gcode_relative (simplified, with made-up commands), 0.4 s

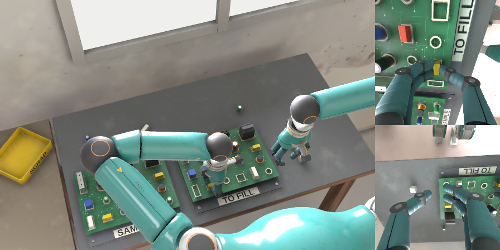R 361 -100 131, 1 0 -100, -12 99 0, 22, tips 0 -20 145, 12 19 147, -12 19 147. L 363 117 42, 6 1 -100, -99 -11 -6, 4, tips 0 10 143, 12 -12 145, -12 -11 146. Base. Camera -244 326 1289, 55 -12 -83, -20 -98 1

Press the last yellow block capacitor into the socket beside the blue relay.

T1 G91 G1 X22.0 Y-17.1 Z1.6 A0.0 B0.0 C0.0 S22.0
T2 G91 G1 X-0.1 Y0.2 Z12.9 A0.0 B-0.1 C0.2 S8.2
T2 M100 (thumb) 0.0 26.8 13.3
T2 M100 (index) 0.0 -21.7 9.1
T2 M100 (middle) 0.0 -22.5 9.5
